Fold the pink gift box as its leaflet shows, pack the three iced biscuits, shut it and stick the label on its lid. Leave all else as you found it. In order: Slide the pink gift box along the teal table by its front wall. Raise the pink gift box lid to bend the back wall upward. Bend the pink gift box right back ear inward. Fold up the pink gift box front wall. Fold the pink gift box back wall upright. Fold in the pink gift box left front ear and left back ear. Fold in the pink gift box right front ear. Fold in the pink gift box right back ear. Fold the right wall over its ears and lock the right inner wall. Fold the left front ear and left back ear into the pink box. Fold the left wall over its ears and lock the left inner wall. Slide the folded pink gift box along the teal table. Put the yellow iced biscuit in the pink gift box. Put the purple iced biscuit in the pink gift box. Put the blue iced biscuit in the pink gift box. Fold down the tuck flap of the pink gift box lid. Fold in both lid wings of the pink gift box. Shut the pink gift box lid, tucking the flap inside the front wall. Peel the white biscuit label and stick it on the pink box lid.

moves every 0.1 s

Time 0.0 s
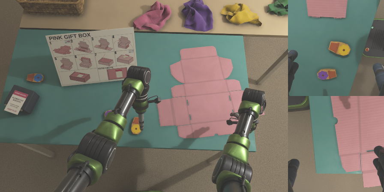C569 R609796322500600500493500600126t500425646i512574647m488574647e571716265 L497780339500600500506500400126t500575645i512426647m488426647e465698279

R499499499 L499499498
Lt500502499i500498499m500498499
Lt500510495i500490495m500490495
Lt500520488i500480489m500480489
Lt500524483i500476484m500476484
Lt500519486i500480486m500480486
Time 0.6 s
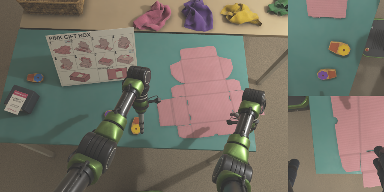C569 R609796323500600500493500600126t500425646i512574647m488574647e571716265 L497780339500600500506500400126t500596633i512406635m488406635e465698279

Lt500511491
hold
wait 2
Rt500498499i500503499m500503499
Rt500490495i500510495m500510495
Rt500480488i500520488m500520488
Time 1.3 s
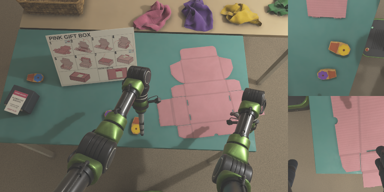C569 R609796323500600500493500600126t500420643i512579644m488579644e571716265 L497780339500600500506500400126t500603627i512398629m488398629e465698279

Rt500476483i500524484m500524484
Rt500481486i500520486m500520486
Rt500489491
hold
hold
R496500500501498502500t500501500i500499500m500499500 L499502497502503501500t500499500i500501500m500501500
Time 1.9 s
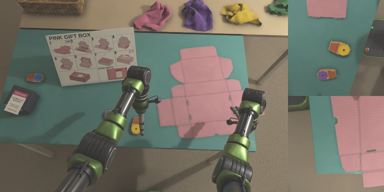C569 R609796323500600500493500600126t500397627i512602629m488602629e571716265 L497780339500600500506500400126t500603627i512398629m488398629e465698279

R478506506508491510500t500510506i500490506m500490506 L500520490509518505500t500490507i500511506m500511506
R457513514515481520500t500513509i500487508m500487508 L501541481517536509500t500487509i500513508m500513508
R440516518521474528500t500513509i500487508m500487508 L501550474521550513500t500487509i500513508m500513508
R433513519525470530500t500513509i500488508m500488508 L500545471521555515500t500489507i500512508m500512508
R430507517528468530500t500511508i500488508m500488508 L498534471519557518500t500488508i500512508m500512508
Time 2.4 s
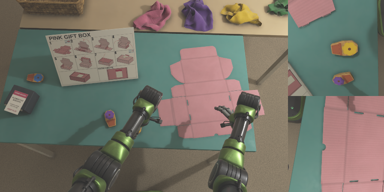C569 R592801329470594516471475592126t500413638i512587638m488587638e567719260 L497794332493597523457518412126t500588637i512413638m488413638e467711263

R429501516531467529500t500511507i500489507m500489507 L496525471517557520500t500489507i500511507m500511507
R430495513533466527500t500511505i500489506m500489506 L495516471514557523500t500490506i500511506m500511506
R432490510536466524500t500512503i500489504m500489504 L494508472512553524500t500490504i500511504m500511504
R435486506539467521500t500511501i500489502m500489502 L496503479508537518500t500490502i500510502m500510502
R438483502542468519500t500512500i500487500m500487500 L497500489504519510500t500494502i500505502m500505502
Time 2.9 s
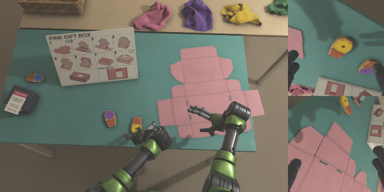C569 R561798335427562528454425547122t500431646i512570647m488570647e561724251 L496802321493588548404507473126t500572645i512429646m488429646e461724239

R443480499544469515500t500510500i500488500m500488500 Lt500484504i500511503m500511503
R448479498547471512500t500508501i500494501m500494501 Lt500496501i500503501m500503501
R454478496549475508500t500502500i500498500m500498500 Lt500485502i500513502m500513502
R460479494548479504500t500508501i500493501m500493501 Lt500505497i500498498m500498498
R473485495535487502500t500519501i500484501m500484501 Lt500495500i500504500m500504500
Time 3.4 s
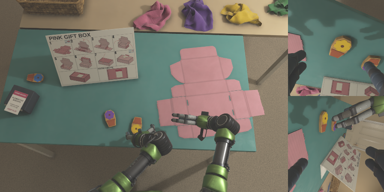C569 R539789334407530523464412470100t500442646i512559647m488559647e555728239 L496801321493587549403504478102t500559648i512440649m488440649e461724238

R486491496t500503500i500498500m500498500 Lt500509498i500494498m500494498
Rt500493499i500504499m500504499
hold
Rt500493499i500505499m500505499
R499500500500500500500
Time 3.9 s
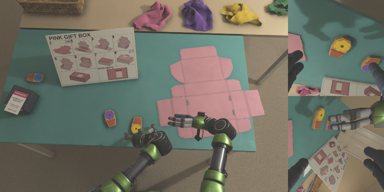C569 R536787333406526522467418454099t500441646i512557647m488557647e554729236 L496801321493587549403504478116t500567646i512435647m488435647e461724238

Li500499500m500499500
L498499498
L498499497
hold
hold
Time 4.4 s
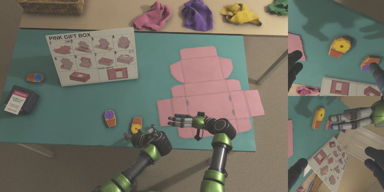C569 R536787333406526522467418454101t500441646i512558647m488558647e554729236 L495801321493587549403504478117t500568646i512434647m488434647e461725237

L499499499
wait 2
B500498500
B502492498
B504482497
B506472495
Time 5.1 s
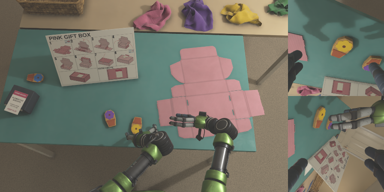C569 R539787334406526523466418454101t500441646i512558647m488558647e557729237 L498801321493587549402505478117t500568646i512434647m488434647e464725238

B507463493
B508455491
B510448491
B511444490
R500499498 B511441489
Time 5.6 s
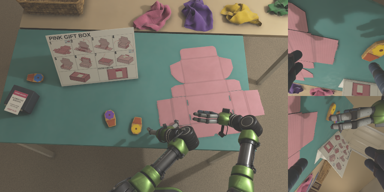C569 R567787339407526525465418455101t500441646i512558647m488558647e582729241 L527801327494587549402504481117t500568646i512434647m488434647e489725245

B511439488
B512438489
B512439489
B511442489
B510446489
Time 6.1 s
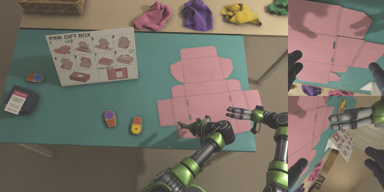C569 R605787343408526529463418457101t500441646i512558647m488558647e615729245 L564801334496587549401504485117t500568646i512434647m488434647e522725253

B509452491
B508459493
B507467494
B505476495
B503486497
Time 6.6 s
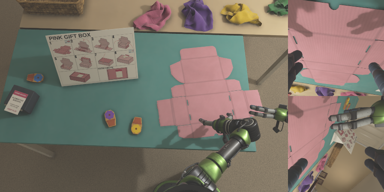C569 R629787345409526532462418458101t500441646i512558647m488558647e636729246 L587801337497587549401504488117t500568646i512434647m488434647e543725257

hold
hold
hold
hold
hold
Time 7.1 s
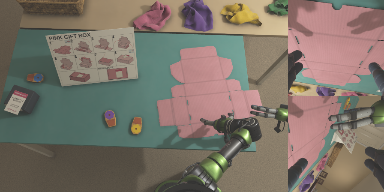C569 R629787345409526532462418458101t500441646i512558647m488558647e638729247 L587801337498587549401504488117t500568646i512434647m488434647e545725258

hold
hold
hold
hold
hold
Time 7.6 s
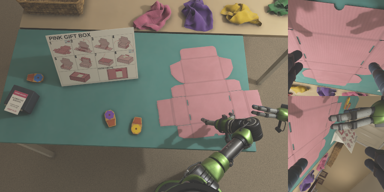C569 R630787345409526532462418458101t500441646i512558647m488558647e638729247 L589801337498587549401504488117t500568646i512434647m488434647e545725258

hold
hold
hold
R499503499e500503501 L499503499e500503501
R499510499e500511501 L499510499e500511501
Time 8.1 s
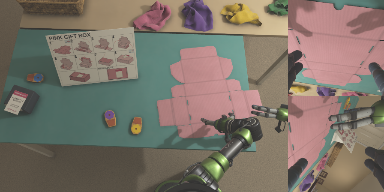C569 R630788345409526532462418458101t500441646i512558647m488558647e638729247 L588801337498587549401504488117t500568646i512434647m488434647e545725258

R499519499e500519501 L499519499e500519501
R499525499e501525501 L499525499e501524501
R499526499e500526501 L499526499e501526501
R499521499e500524500 L499522499e500524500
R499512499e500516500 L499513499e500516500
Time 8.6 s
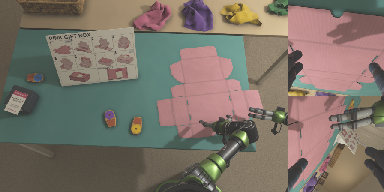C569 R630797345409526532462418458101t500441646i512558647m488558647e638739247 L588811337498587549401504488117t500568646i512434647m488434647e545734258

hold
hold
hold
hold
hold
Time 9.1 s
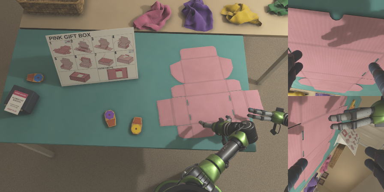C569 R630799345409526532462418458101t500441646i512558647m488558647e638740247 L588813337498587549401504488117t500568646i512434647m488434647e545736258

R500501500 L502512502
R500502501 L504524504501500499500
L503530504
R500500500 L502526502
L500516500500500500500
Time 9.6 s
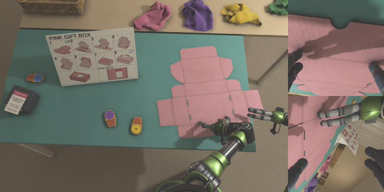C569 R630799346409526532462418458101t500441646i512558647m488558647e638740248 L590821339498586550401504488118t500569646i512434647m488434647e549734262

L499508497
R499502500500500501500 L495507491499501500500t500498500
R499504502 L491507483499502500500t500497500
R500506503501500502500 L485506470499504500500
R500506502501500502500 L480506459499505499500
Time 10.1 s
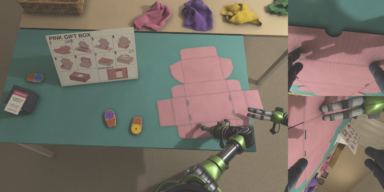C569 R630801346408524532464417457101t500441646i512558647m488558647e639740249 L588822334499586551400504491119t500567645i512430646m488434647e547735259

R500505501501500502500 L477506452499506499500i500504501
R499505502501500502500 L476506450499506499500i500505501
R500505503501500502500 L477506450499506499500t500499501i500506502
R500506503501500502500 L478506450499506499500t500499501
R500506503501500502500 L481506450499505499500i500507502
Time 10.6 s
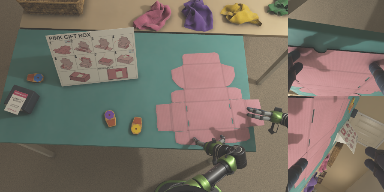C569 R631803348407520532467417456101t500441646i512558647m488558647e641739252 L580822314504586551400504500119t500568645i512431646m488434647e530741243

R500506503501500502500 L484506450499504499500i500507502
R500506502501500502500 L488508454498503499500i500508502
R500506502501500502500 L491509460
R500505502501500502500 L494511468i500508502
R500505502 L495511475
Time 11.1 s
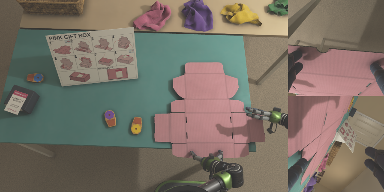C569 R631806349407517532470416455101t500441646i512558647m488558647e643738257 L577823297505586550400504504118t500569645i512435647m488434647e519742236

R500503502501500501500 L497508485t500496502
Lt500496502
L499501497500500499500i500498500
Lt500496501i500496499
Li500495499
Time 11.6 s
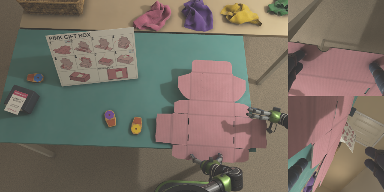C569 R631807349407516532470416454101t500441646i512558647m488558647e644737258 L577825295505586550400503504116t500568646i512436647m488434647e518742235

R499500499
Lt500496501
R499500501
R502499516500499501500
R505499534
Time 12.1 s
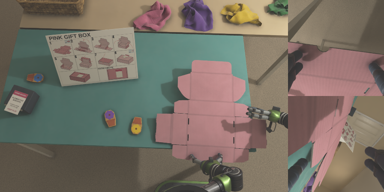C569 R631807352406515532471416454101t500441646i512558647m488558647e645737260 L576825295505586550400503504117t500568646i512434647m488434647e518742236

R496498538500497502500 L500501499
R476498525500495503500
R458498509500493503500
R450498499501493503500
R455497497500494502500
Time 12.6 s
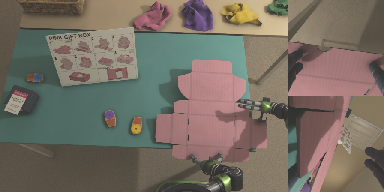C569 R619806360404511524478415452101t500441646i512558647m488558647e647730275 L577825295505587550400503503117t500568646i512434647m488434647e518742236

R466498497499495502500 Lt500496501
R480499498 L499495500t500496500
L500487501
L500475507503500498500
L501466516509500498500t500499500
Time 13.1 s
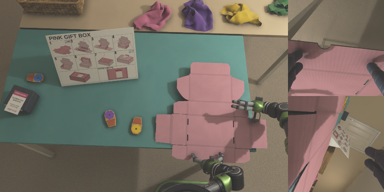C569 R612806360403510521481414452101t500440646i512558647m488558647e644730276 L577820296506586551400504504113t500564646i512434647m488434647e517742235

R499498499 L500466541507503499500t500502500
L499472575499507500500t500503500
L498481600491510501500t500503500
L498492597491510502500
L499505577495509501500
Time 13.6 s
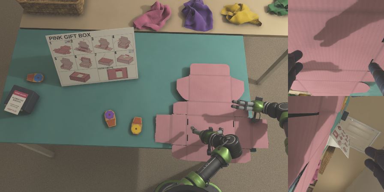C569 R612806360403510521481414452101t500440646i512558647m488558647e644730276 L577811328511588546401505514117t500567646i512434647m488434647e525742241

L500518548
Rt500501500 L500527526500503500500
L499529510
L499526502
R498499497 L499518499
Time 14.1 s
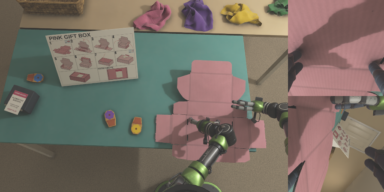C569 R612806359403510521481414452103t500438645i512558647m488558647e644730276 L577821338513588545402505518117t500567646i512433646m488434647e533740250

R497498497500499501500 L497511496
R493498491500497502500 L493506488500499501500i500501500
R489499484501495504500t500504501 L488505480
R484499477501495504500t500505501 L484505472i500501500
R482499474501496504500 L483505470499499500500
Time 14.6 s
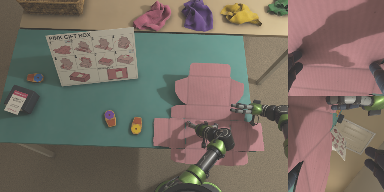C569 R609806354401505516487414451103t500438645i512558647m488558647e643731274 L574822333512588546402504517118t500569645i512434646m488434647e530741246

R484498477t500506501 L484505472
R487498482500498501500 L488505478499499500500t500498501
R492498489t500506502 L492505486t500497501
Rt500506502
Rt500506502
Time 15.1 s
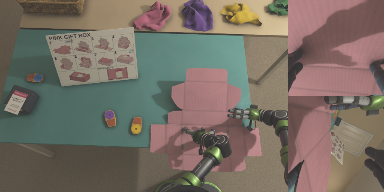C569 R605806348401504514489413451101t500440646i512558647m488558647e640735266 L570822327511588546401504516118t500569645i512434646m488434647e524742241

Rt500506501 Lt500496501i500500501
Rt500506501
hold
L499506497t500496501
L499507497
L499508497t500496501
hold
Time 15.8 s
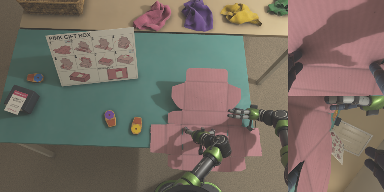C569 R605806348401504514489413451100t500441646i512558647m488558647e640735266 L570822327511588546401505516118t500568645i512434647m488434647e524742240

hold
R497493495504495504500 Lt500495502
R495486490508490508500 L499509497
R496479483512486510500
R498476478514484508500t500505500
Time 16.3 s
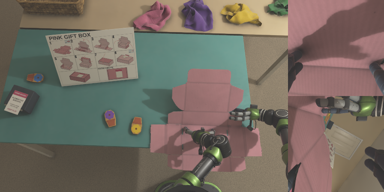C569 R604801344400495503502418443100t500441646i512558647m488558647e641733269 L570822327511588546401504516118t500568645i512434647m488434647e524742241

R500477471516483504500 Lt500494502
R500479466516482499500 L499508497
R498483461516483492500
R497487459515485486500t500504501
R497491458514489481500
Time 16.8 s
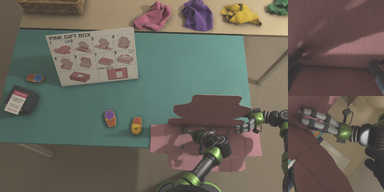C569 R604794329402507479511432427100t500441645i512558647m488558647e638738257 L570821327511588546401504516118t500568645i512433647m488434647e524742241

R497495460513492478500 Lt500494502
R497499465510497478500 Lt500493502
R497501472508500480500 Li500501500
Rt500503501
R500500495501500496500
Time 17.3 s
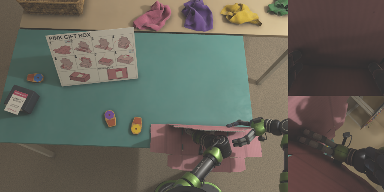C569 R603795317409535478497441419101t500441646i512558647m488558647e631742235 L570822327511588546401504516118t500567646i512432646m488434647e525742241

R502498512496499509500
R503497528491500520500 Lt500494501
R503498540487503526500 Li500503501
R503501546485507526500 L499509498
R502505546485512520500t500501500
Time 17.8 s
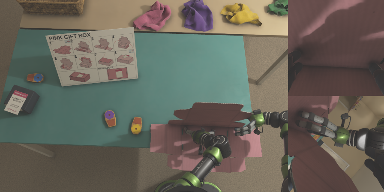C569 R604794330402504479512432428098t500443646i512558647m488558647e637739253 L570822327511588546401504516118t500567645i512432646m488434647e524742241

R501510543484515514500 Lt500494502i500504502
R499515538484517507500t500500499
R501519532485517501500t500499499 L499508498
R510526521486517494500
R519530511488515489500t500498500 Li500505502
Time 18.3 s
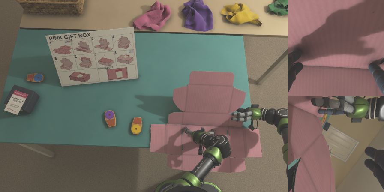C569 R605801345400496504501418443099t500442645i512558647m488558647e642733270 L570822327511588546401504516117t500567645i512432646m488434647e524742241

R519524504492510490500t500498500
R511513501
hold
Li500506502
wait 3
Lt500494502i500507502
R499500499
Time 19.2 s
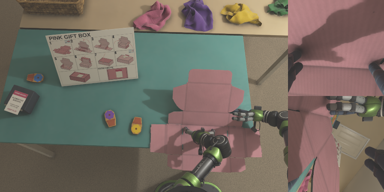C569 R609806346401504510492415448100t500441645i512558647m488558647e642734268 L570822327511588546401504516118t500567645i512433646m488434647e524742241

hold
Lt500494503
hold
Li500507502
Lt500494502
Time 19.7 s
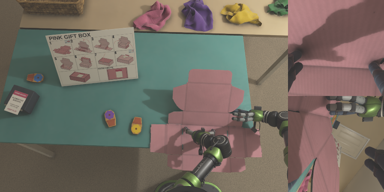C569 R609806345401504510492415447100t500441645i512558647m488558647e642734268 L570821326511588546401504516118t500568646i512433646m488434647e524742241

R510504492 Lt500496501i500506502m500503501
R529511477501498498500 Lt500491502i500509502m500507502
R537509467501497498500 Lt500486503i500513503m500511503
R530497467500495497500 Lm500510502
R513484473499494499500 Li500512503m500506501
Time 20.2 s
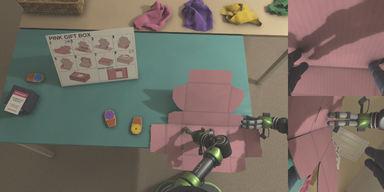C569 R620808335400506506491416447101t500441645i512558647m488558647e645735263 L570821326511588546401504516112t500567646i512433646m488444649e524742241

R500477476498494501500 Lt500488502i500511502m500501499
R490477480497494504500 Lt500490502i500510502m500498499
R484478483497494506500 Lt500492501i500508502m500496499
R478481488497494506500t500502501 Lt500494501i500507502m500495499
R475485491498494507500t500503501 Lt500495501i500505502m500495499
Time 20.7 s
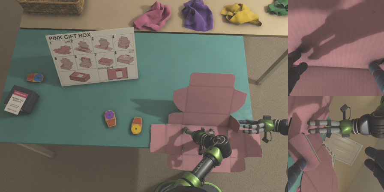C569 R615799328400501498500413450103t500438645i512558647m488558647e640739253 L570822327511588546401504516114t500567645i512432646m488441648e524742241

R477490494499495506500 Lt500496501m500495499
Rt500504501 L499508498t500497501i500504501m500496499
Lt500498501i500503501m500497499
R498499500t500502500
Li500502501m500498500
